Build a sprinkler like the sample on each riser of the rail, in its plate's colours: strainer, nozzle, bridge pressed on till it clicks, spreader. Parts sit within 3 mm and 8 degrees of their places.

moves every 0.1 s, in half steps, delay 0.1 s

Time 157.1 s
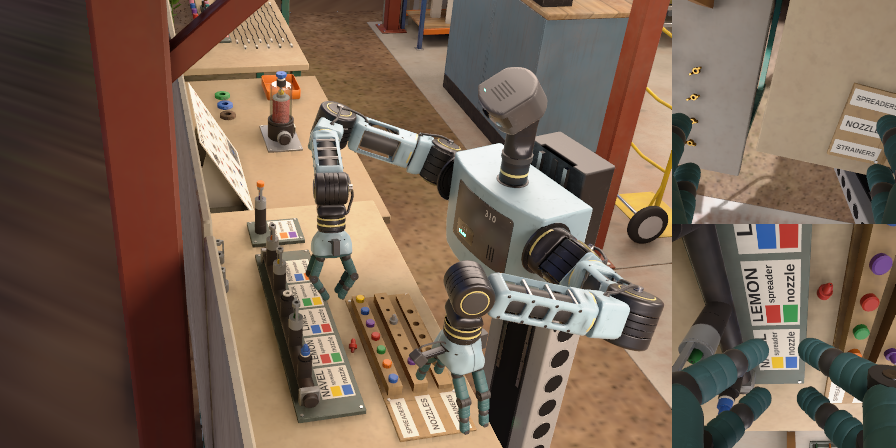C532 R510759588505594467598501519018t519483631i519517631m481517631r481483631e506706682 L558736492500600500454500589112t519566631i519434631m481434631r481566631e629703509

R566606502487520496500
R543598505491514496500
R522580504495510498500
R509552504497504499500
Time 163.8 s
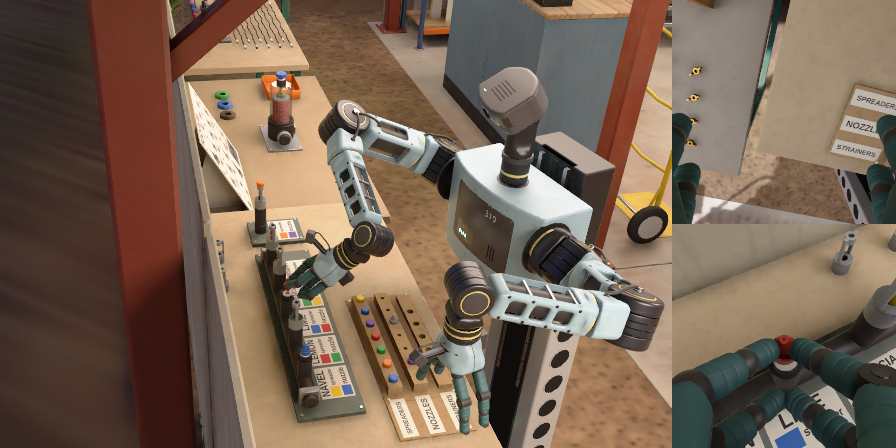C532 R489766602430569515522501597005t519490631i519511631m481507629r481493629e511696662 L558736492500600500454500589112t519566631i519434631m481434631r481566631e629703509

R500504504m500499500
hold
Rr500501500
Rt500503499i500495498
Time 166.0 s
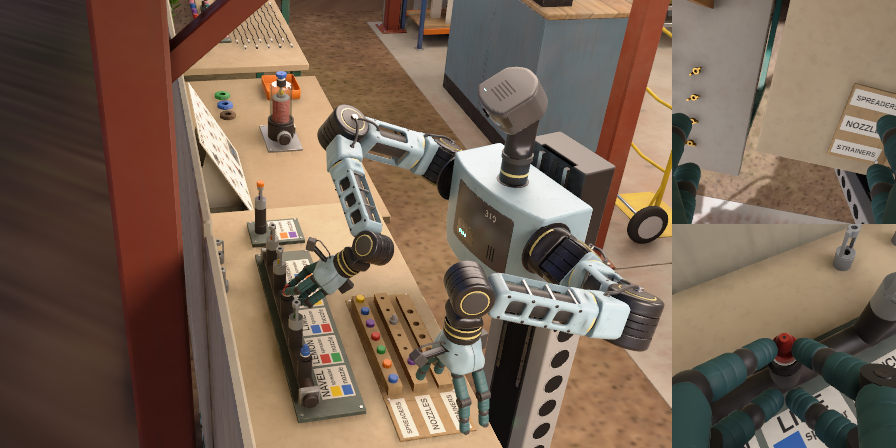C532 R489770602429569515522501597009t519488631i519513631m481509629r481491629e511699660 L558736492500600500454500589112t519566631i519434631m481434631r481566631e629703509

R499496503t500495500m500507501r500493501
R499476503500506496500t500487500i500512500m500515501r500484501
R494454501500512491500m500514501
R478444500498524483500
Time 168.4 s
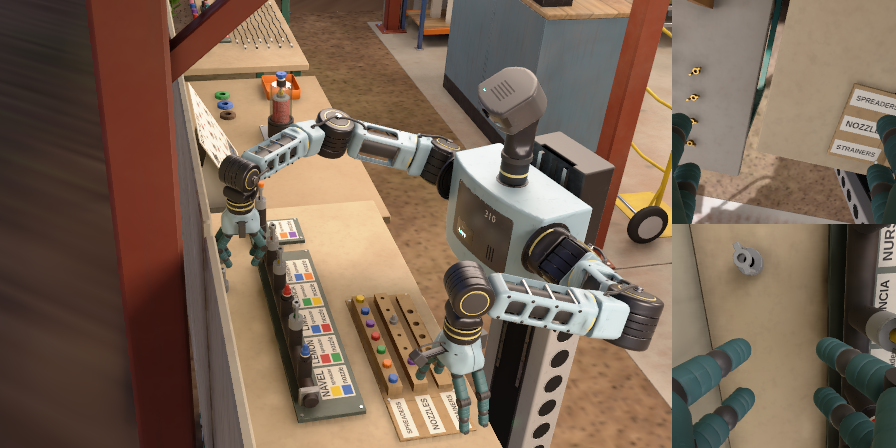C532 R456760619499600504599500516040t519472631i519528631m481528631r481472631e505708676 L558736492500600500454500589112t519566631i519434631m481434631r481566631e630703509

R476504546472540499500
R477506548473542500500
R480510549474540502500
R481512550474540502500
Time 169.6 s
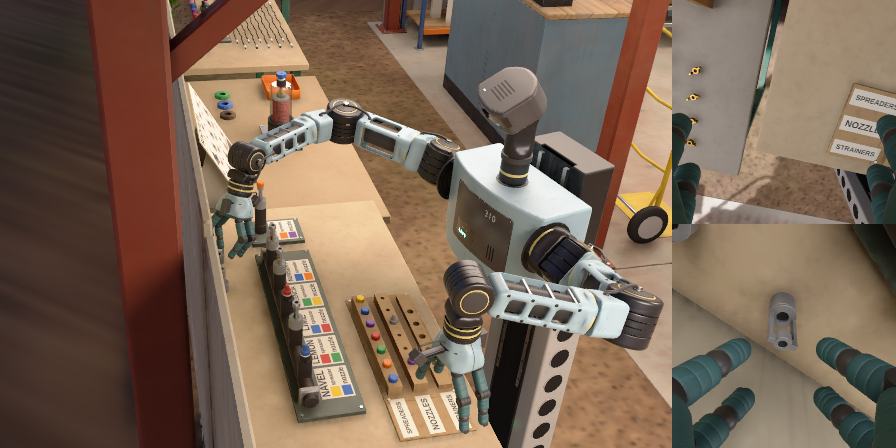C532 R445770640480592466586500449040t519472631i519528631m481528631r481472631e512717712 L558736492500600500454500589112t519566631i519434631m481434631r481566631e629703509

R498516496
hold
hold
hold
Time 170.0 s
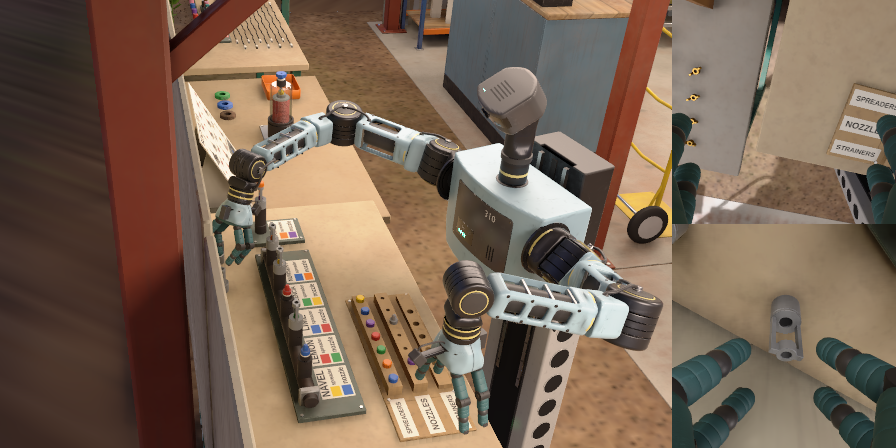C532 R444773640477591465584500446040t519472631i519528631m481528631r481472631e512719713 L558736492500600500454500589112t519566631i519434631m481434631r481566631e629703509

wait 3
R504498500
hold
R503498501
hold
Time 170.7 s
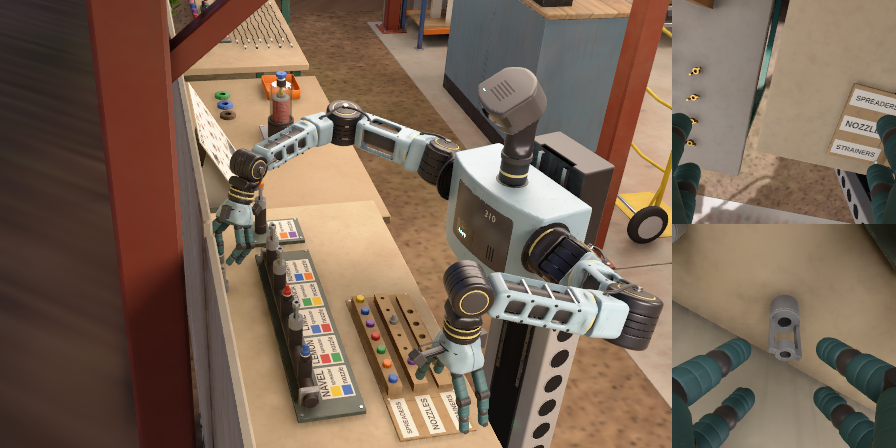C532 R445773640477591465584500446040t519472631i519528631m481528631r481472631e512719713 L558736492500600500454500589112t519566631i519434631m481434631r481566631e629703509

hold
R497516490
R490532480
R485550472
R484560470
R487560475e485512467
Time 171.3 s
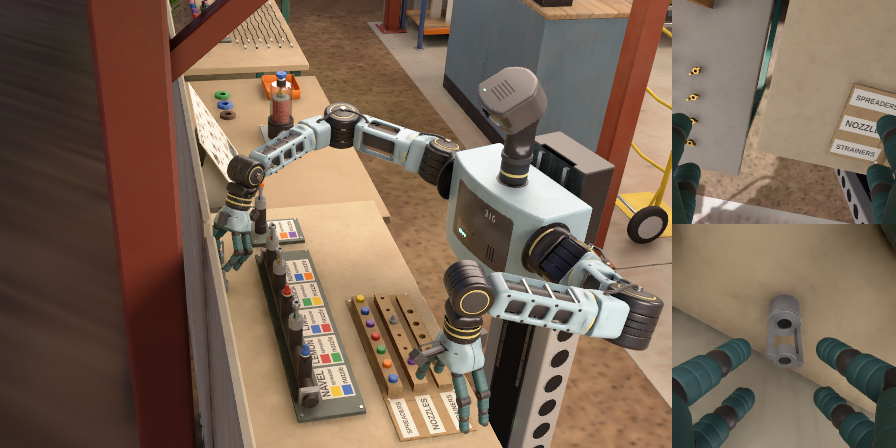C532 R443778637478591465584500446040t519472631i519528631m481528631r481472631e510720710 L558736492500600500454500589112t519566631i519434631m481434631r481566631e629703509

R492554484
R496544493
R499536498
R503524501
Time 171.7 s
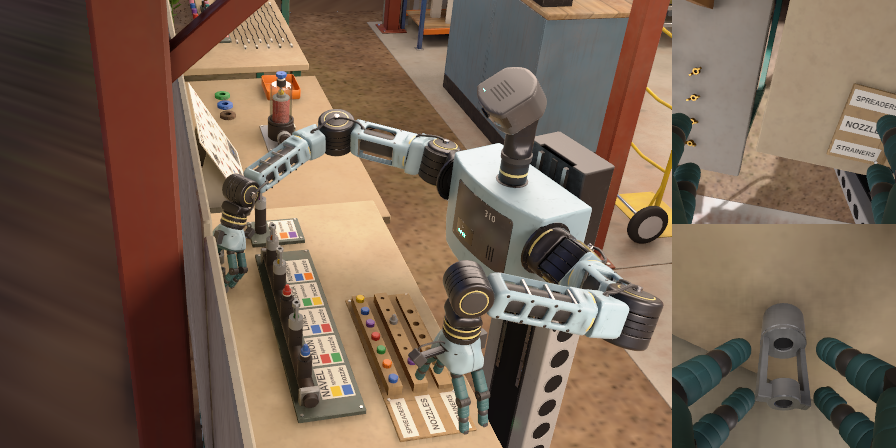C532 R441788633478591465584500446040t519472631i519528631m481528631r481472631e508722705 L558736492500600500454500589112t519566631i519434631m481434631r481566631e629703509

R503512501
hold
Rt500507500i500493500m500494500r500505500
Rt500505499i500493498m500494499r500506499
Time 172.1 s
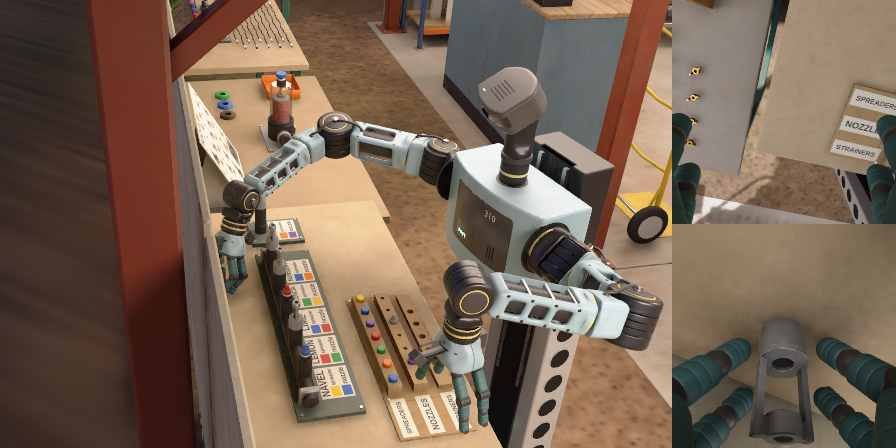C532 R441791633477591465584500446040t519472631i519528631m481528631r481472631e508723704 L558736492500600500454500589112t519566631i519434631m481434631r481566631e629703509

Rt500519493i500471489m500472490r500528490
Rt500505500i500495500m500495500r500504500
Rt500498501i500503501m500499502r500501502
Rt500510497i500483494m500492497r500508498
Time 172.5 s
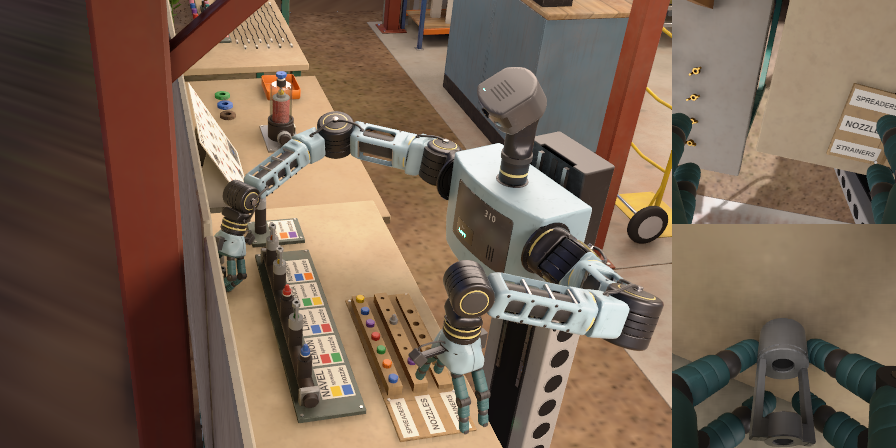C532 R441791633477591465584500446025t519479630i519520630m481511627r481488627e508723704 L558736492500600500454500589112t519566631i519434631m481434631r481566631e629703509

Rt500527487i500459476m500466478r500534479
Rt500538475i500448454m500454456r500546457
R501494502t500538475i500449454m500463464r500537464
R501474502t500539474i500448450m500462462r500538461
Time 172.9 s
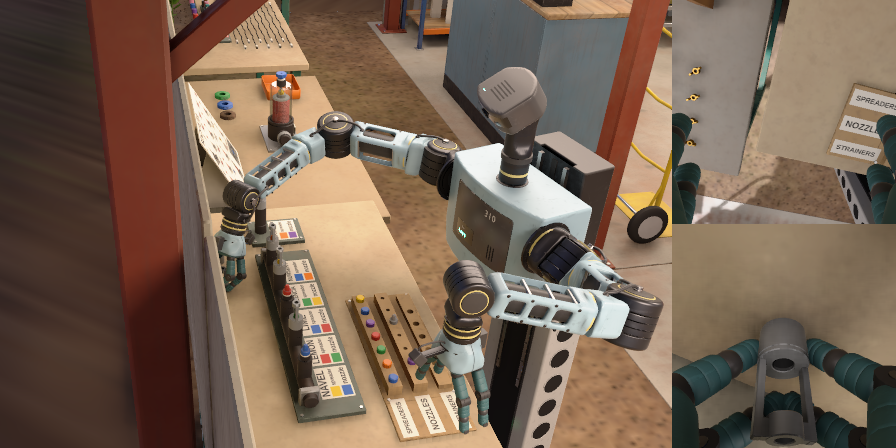C532 R441791633477591465584500446022t519481629i519519630m481504625r481495625e508723704 L558736492500600500454500589112t519566631i519434631m481434631r481566631e629703509

R501448502
R502418499
R504402494
R505402470500502500500
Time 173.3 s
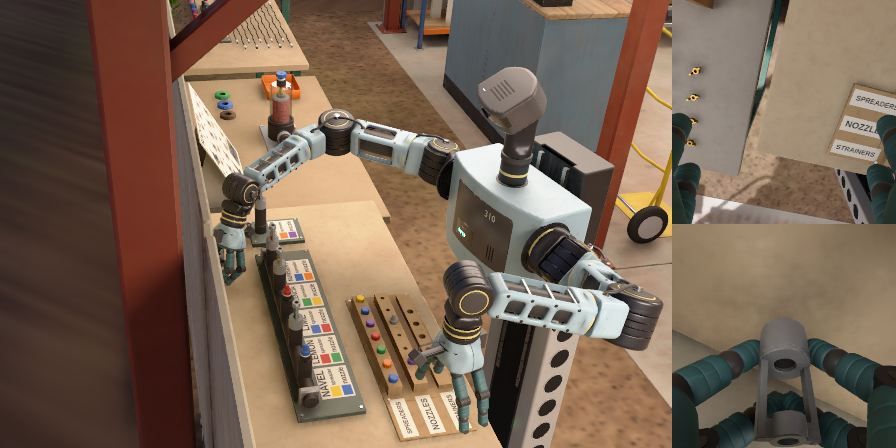C532 R441784633477591465584500446021t519481629i519519630m481504625r481495625e508721705 L558736492500600500454500589112t519566631i519434631m481434631r481566631e629703509

R508416442500506500500
R519436409500508500500
R526452390500510500500
R537462380500512500500e484470416
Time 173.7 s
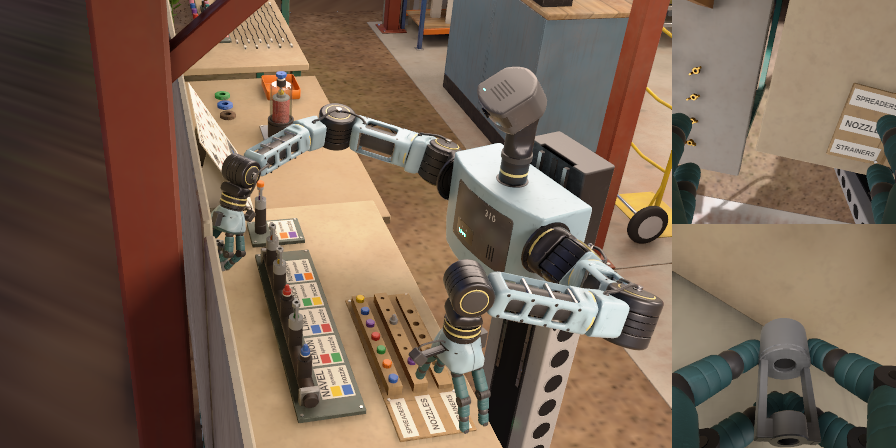C532 R442769625476591465583500444021t519481629i519519630m481504625r481495625e507716701 L558736492500600500454500589112t519566631i519434631m481434631r481566631e629703509

R545466378500512500500e489468413
R553468380498512501500e494468413
R558472382498514501500
R564472384498514501500
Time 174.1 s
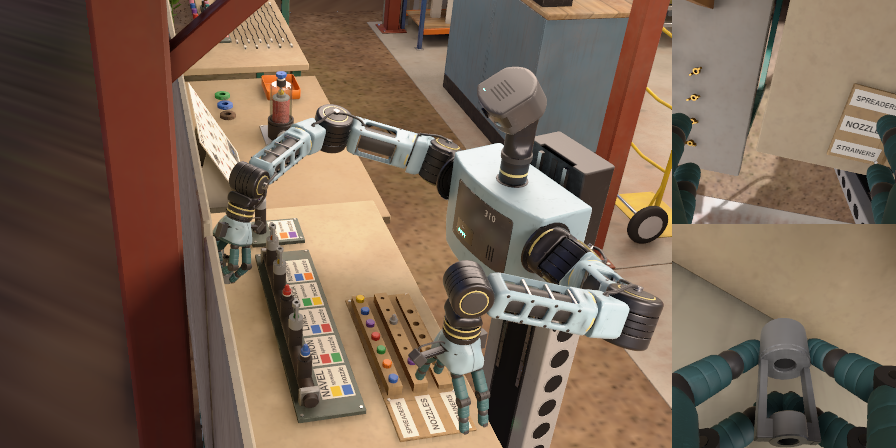C532 R448763604474591467578500438021t519481629i519519630m481504625r481495625e505711687 L558736492500600500454500589112t519566631i519434631m481434631r481566631e629703509

R570476387500514500500
R576476391500514500500
R580476393498514501500
R585478398498514501500
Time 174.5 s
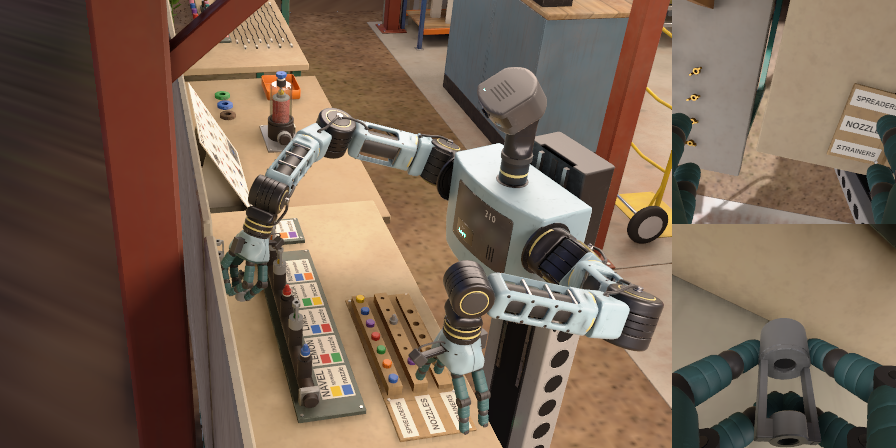C532 R459759584471591470573500431021t519481629i519519630m481504625r481495625e506706672 L558736492500600500454500589112t519566631i519434631m481434631r481566631e629703509

R589480402498512501500
R594482407500512500500
R599484413500512500500t500538475i500447449
R601490421497510499500
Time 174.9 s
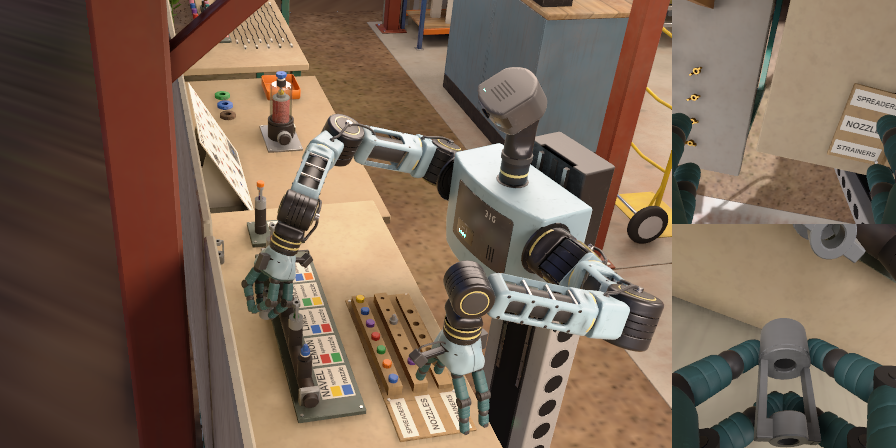C532 R474756567468591472567501426021t519481629i519519630m481504625r481495625e510703657 L558736492500600500454500589112t519566631i519434631m481434631r481566631e629703509

R597496434497508499500
R575510454497506499500
R550520474500504500500 L500498504
R524520490
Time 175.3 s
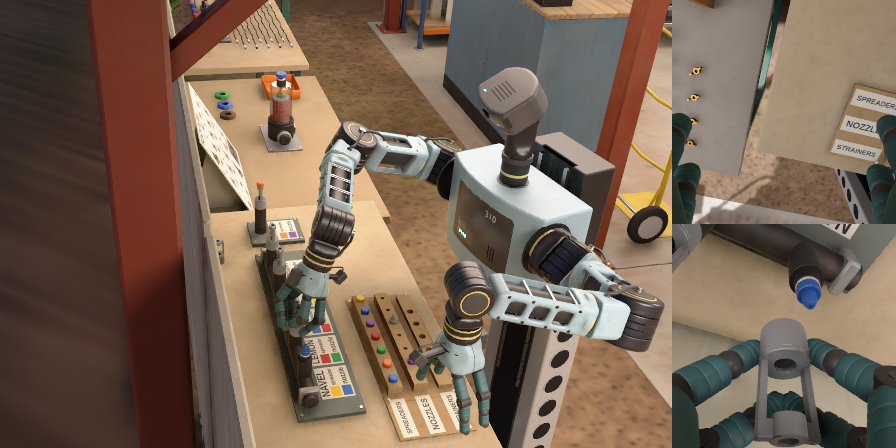C532 R490755554467591474563500422021t519481629i519519630m481504625r481495625e516702645 L558736492500600500454500589112t519566631i519434631m481434631r481566631e629703509

R511512499
hold
hold
hold
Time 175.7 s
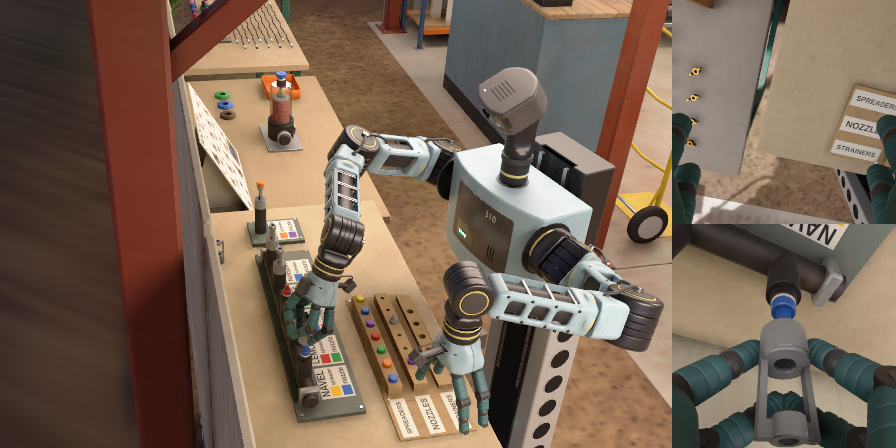C532 R493758552467591474562500422021t519481629i519519630m481504625r481495625e517702643 L558736492500600500454500589112t519566631i519434631m481434631r481566631e629703509

hold
hold
R500498504
hold
R500498504
hold
R500500504
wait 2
R500498504496508497500t500538476i500448448
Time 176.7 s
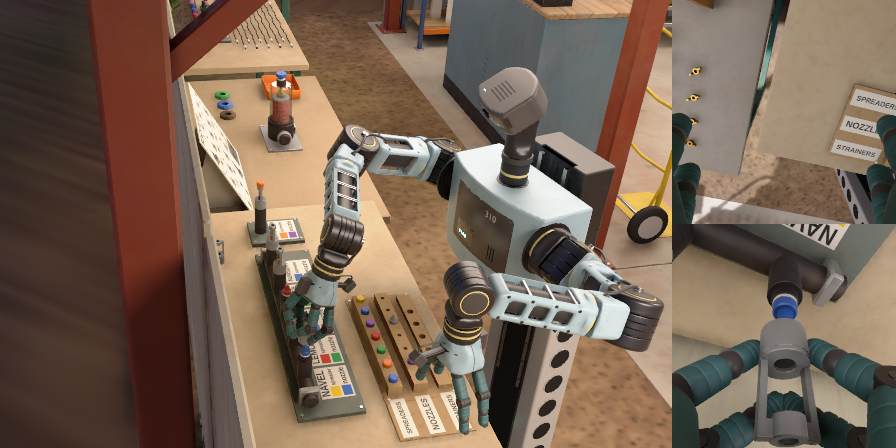C532 R493758552467591474562500422021t519481629i519519630m481504625r481495625e517702643 L558736492500600500454500589112t519566631i519434631m481434631r481566631e629703509

R500500504495514494500
R500510504
R500522504
R499530503499502498500
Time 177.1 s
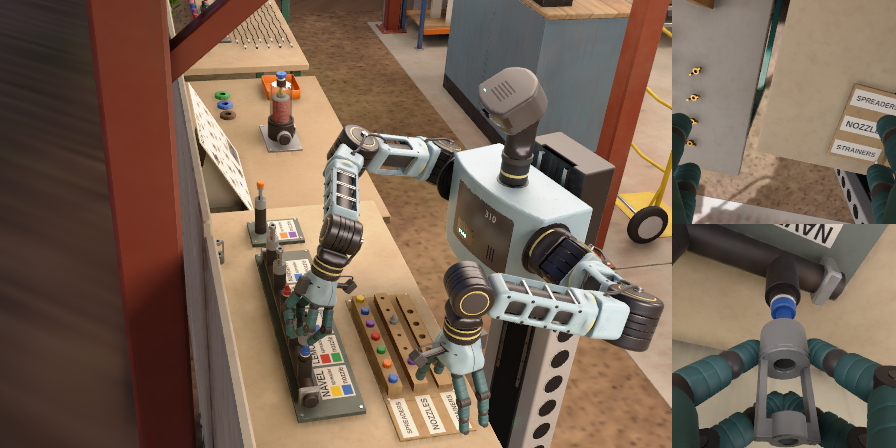C532 R492758553468591474558497418021t518481629i519519630m481504625r481495625e517703644 L558736492500600500454500589112t519566631i519434631m481434631r481566631e629703509

R501532502e501510493
R502532504
R502530504
R502530504
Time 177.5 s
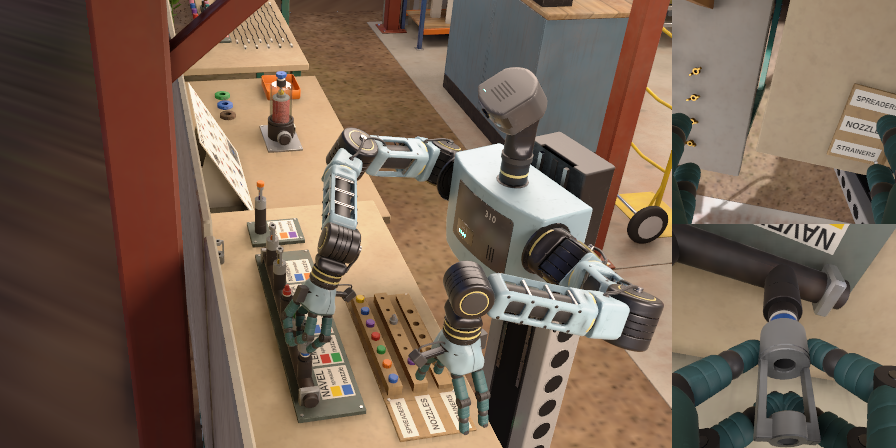C532 R492764552468591474557497418021t518481629i519519630m481504625r481495625e517704643 L558736492500600500454500589112t519566631i519434631m481434631r481566631e629703509

R502528504
R502528504
R502528504
R500530504
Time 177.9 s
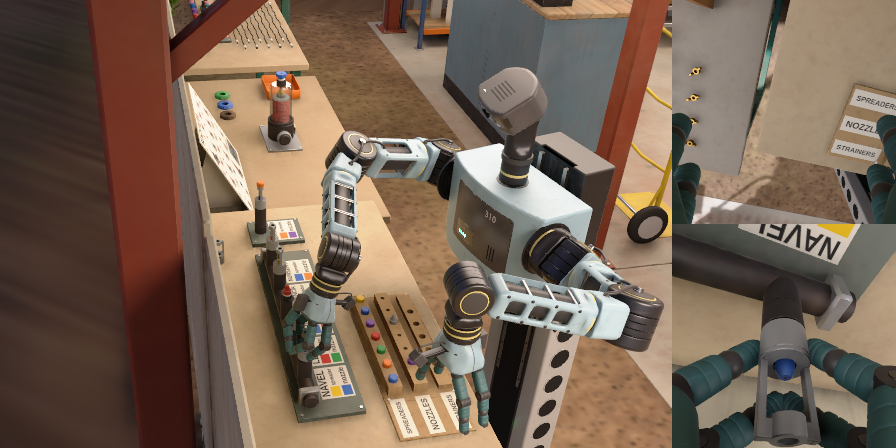C532 R492768552468591474557496418021t518481629i519519630m481504625r481495625e516706643 L558736492500600500454500589112t519566631i519434631m481434631r481566631e629703509

R499536503
R500534504t501538474i500448450
hold
hold
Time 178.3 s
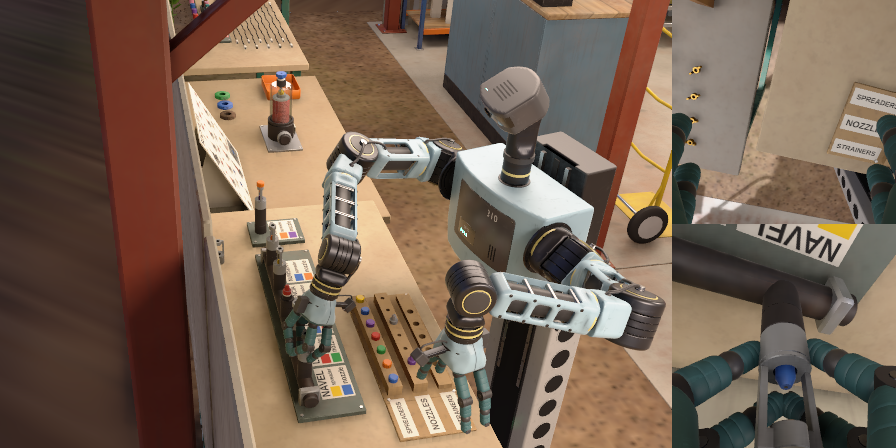C532 R493770553468591474557496418021t518482629i519519630m481504625r481495625e516707642 L559736492500600500454500589112t519566631i519434631m481434631r481566631e629703509

R501526502
hold
R503522501
R503514501t500536477i500446450
R503504501
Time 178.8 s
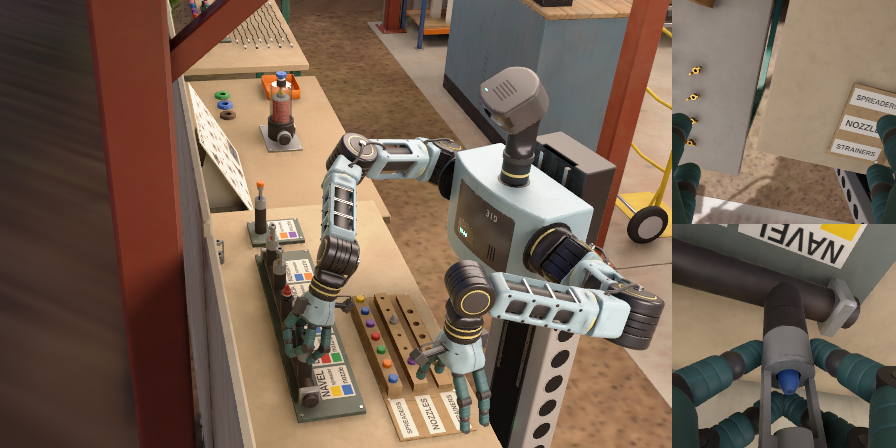C532 R492770553468591474557496418021t519483628i519520630m481504625r481495625e516708642 L558736492500600500454500589112t519566631i519434631m481434631r481566631e629703509

R503496501
R503492501
R503492501
hold
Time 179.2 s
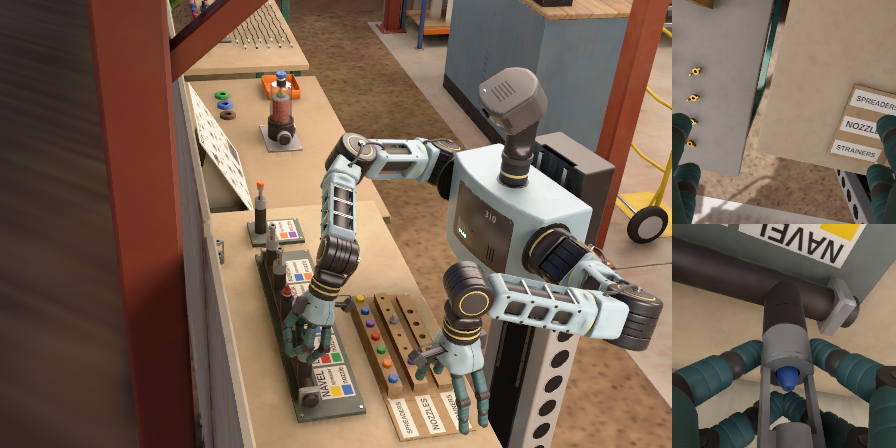C532 R492770553469591474557496418021t519483628i519520630m481504625r481495625e516707643 L558736492500600500454500589112t519566631i519434631m481434631r481566631e629703509

hold
R502496504t500521491i500465482m500477484r500524484
R502498504t500501500i500501500m500499500r500499500
Rt500498500i500502500m500502500r500498500
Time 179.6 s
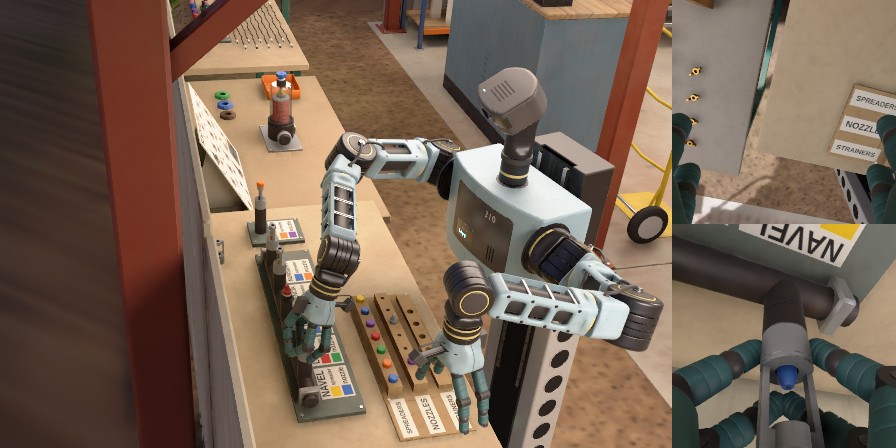C532 R492770553468591474557497418022t519482629i519521630m481504625r481494626e516707643 L558736492500600500454500589112t519566631i519434631m481434631r481566631e629703509

Rt500496500i500504500m500504500r500497500
Rt500492501i500506500m500514502r500488502
R504496503t500490501i500507500m500517504r500485503
R514472511504500503500t500494502i500503500m500516504r500485504
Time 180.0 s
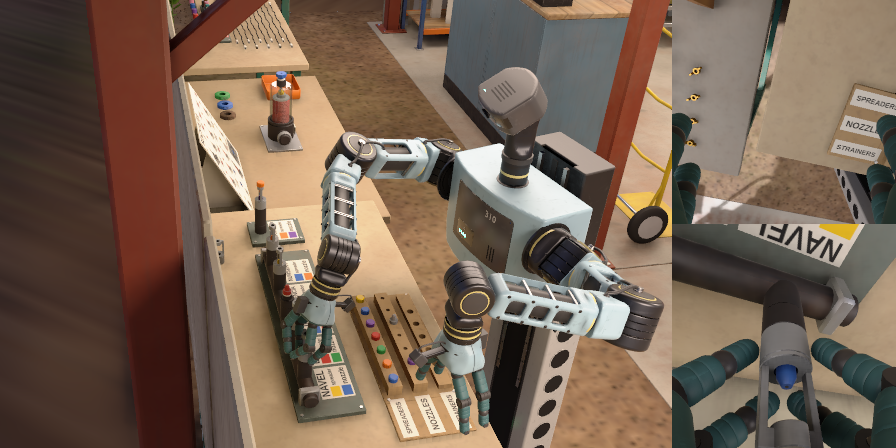C532 R492769552468591474557496418035t519475629i519526631m481513627r481486627e516707643 L558736492500600500454500589112t519566631i519434631m481434631r481566631e629703509

R527444522506500504500t500499501i500501500m500511503r500489503
R536414535t500501501m500507502
R533400551r500496501
R507404571502500499500m500503500
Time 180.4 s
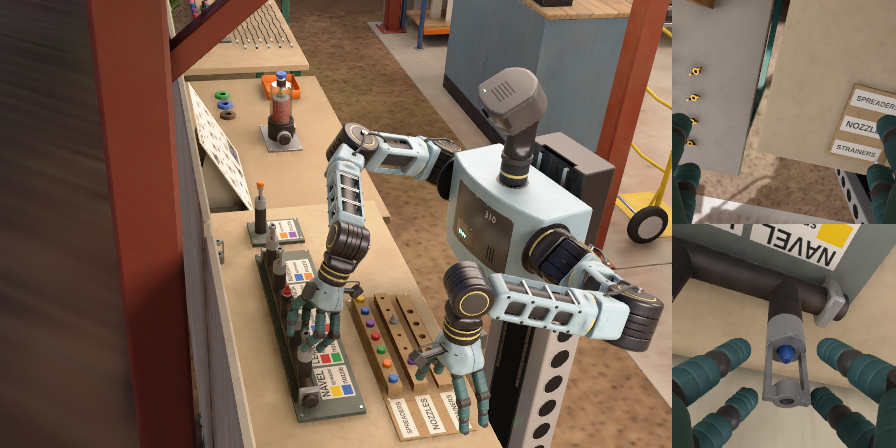C532 R497760556467591476557499418040t519472631i519528631m481526631r481474631e517702645 L558736492500600500454500589112t519566631i519434631m481434631r481566631e629703509

R475420592504500498500m500502500r500498500
R444448605503500496500
R429470611504500495500
R421488613
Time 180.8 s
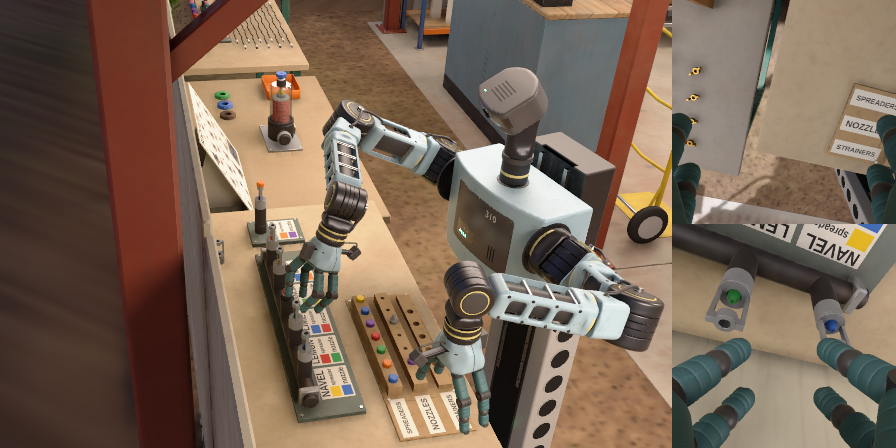C532 R492747570467592477557500418040t519472631i519528631m481528631r481472631e514694658 L558736492500600500454500589112t519566631i519434631m481434631r481566631e629703509

R419498614504502495500e481506593
R422506615504502495500
R423512616
R425516617504500495500
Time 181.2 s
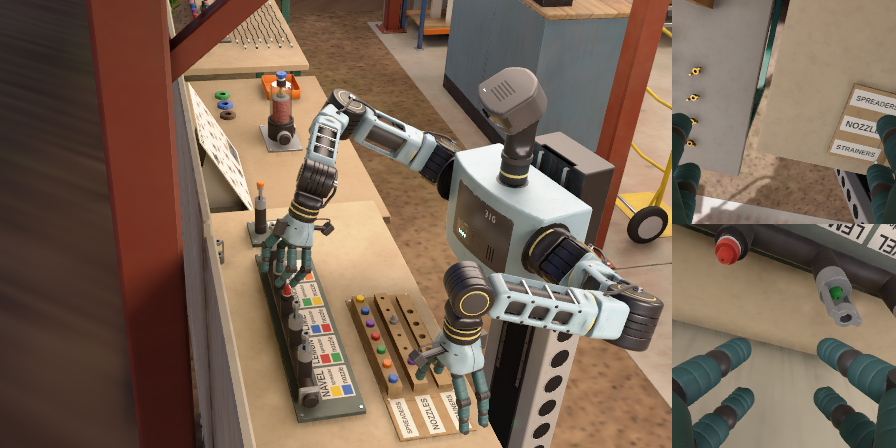C532 R479747589470593479557500418040t519472631i519528631m481528631r481471631e510695675 L558736492500600500454500589112t519566631i519434631m481434631r481566631e629703509

R425520617504500495500
R430520617504500495500
R432522616504500495500
R434524617
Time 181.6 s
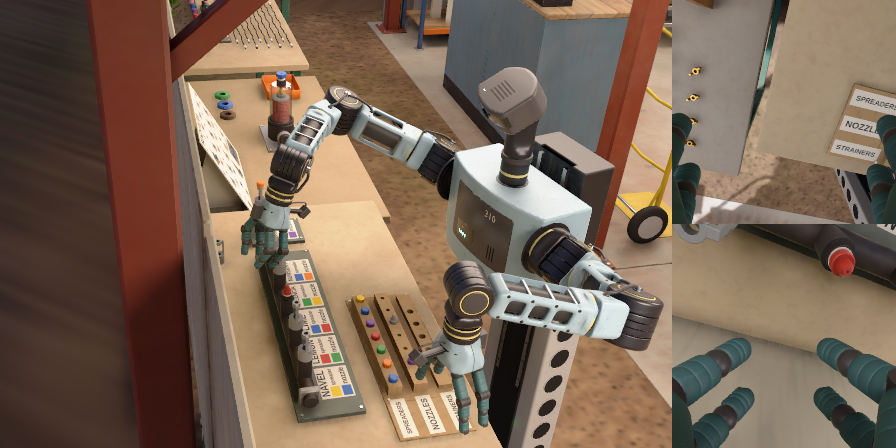C532 R466751609472594480557500418040t519472631i519528631m481528631r481471631e509700690 L558736492500600500454500589112t519566631i519434631m481434631r481566631e629703509

R435526619504502495500
R439528621504502495500e514524562
R443528621
R446528622503500496500
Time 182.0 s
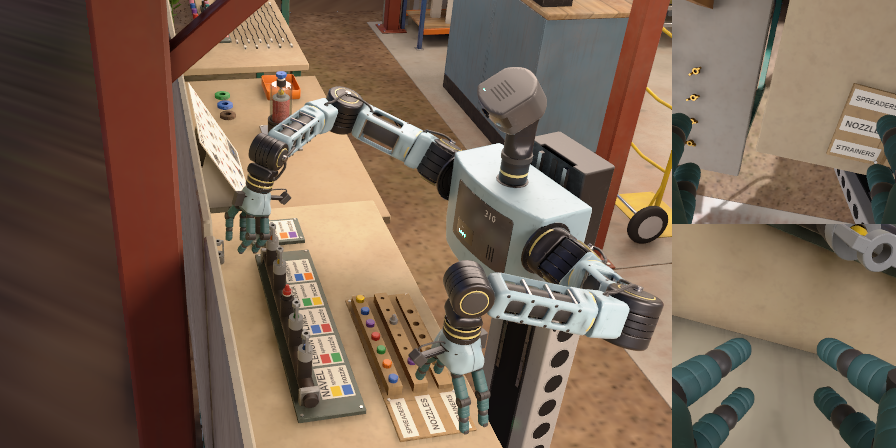C532 R455755629475595482557500418040t519472631i519528631m481528631r481471631e510706702 L558736492500600500454500589112t519566631i519434631m481434631r481566631e629703509

R450530622503500496500
R453534623504500495500
R456538624
R459546620504500498500
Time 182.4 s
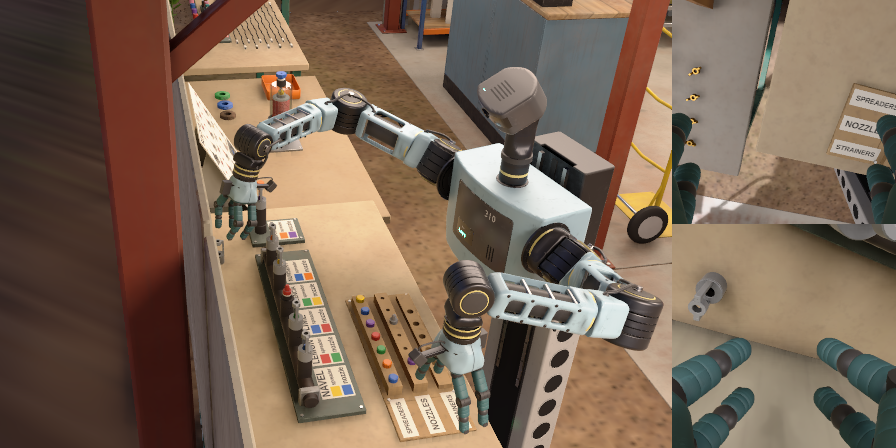C532 R447761650477596483557499418040t519472631i519528631m481528631r481471631e514710712 L558736492500600500454500589112t519566631i519434631m481434631r481566631e629703509

R464554609504500498500
R469560575
R475558540
R484540513
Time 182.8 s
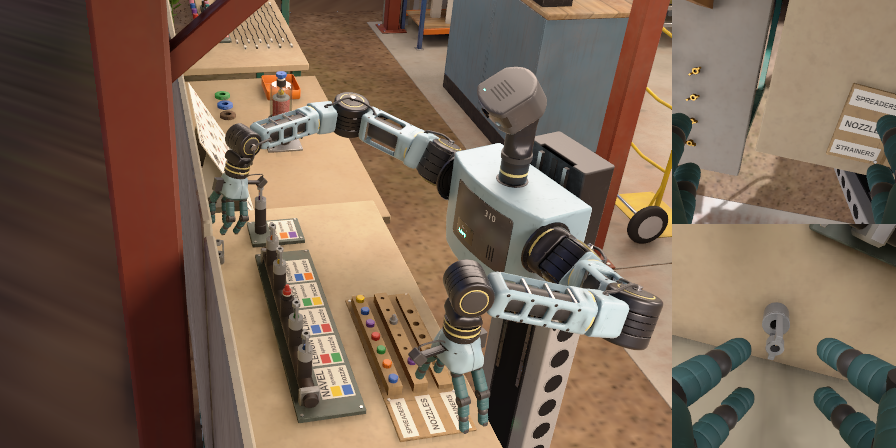C532 R440770667479597485557499418040t519472631i519528631m481528631r481471631e516716718 L558736492500600500454500589112t519566631i519434631m481434631r481566631e629703509

R494520501
hold
hold
hold
